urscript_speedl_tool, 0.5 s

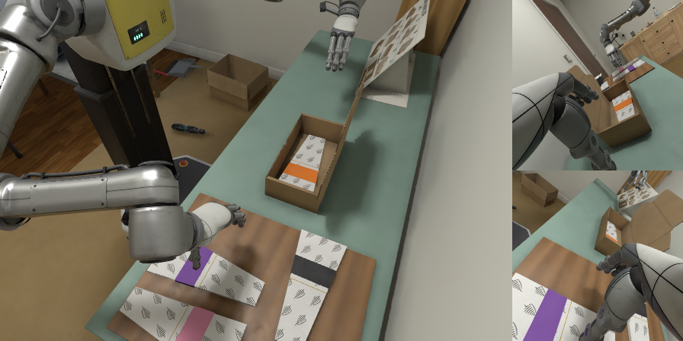R -92 606 317, 1 100 0, 57 -1 82, 104, tips 9 -12 132, 25 110 136, 6 115 134, -11 115 130. L 240 522 879, -11 91 -41, 25 42 87, 104, tips 9 11 133, 25 -111 135, 6 -113 134, -11 -114 131. Base. Camera 1525, 0 76 65, 100 0 0

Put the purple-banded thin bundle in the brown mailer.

speedl(in_tool([0.036, -0.074, 0.002, 0.00, 0.00, -0.35]), a=5) # right
rq_move(0) # right
set_thumb([0.000, 0.000, 0.000]) # right
set_index([0.000, 0.000, 0.000]) # right
set_middle([0.000, 0.000, 0.000]) # right
set_ring([0.000, 0.000, 0.000]) # right
speedl(in_tool([0.000, -0.001, 0.000, 0.00, 0.00, 0.00]), a=5) # left
rq_move(0) # left
set_thumb([0.000, 0.000, 0.000]) # left
set_index([0.000, 0.000, 0.000]) # left
set_middle([0.000, 0.000, 0.000]) # left
set_ring([0.000, 0.000, 0.000]) # left
set_base([0.000, 0.000, 0.000])
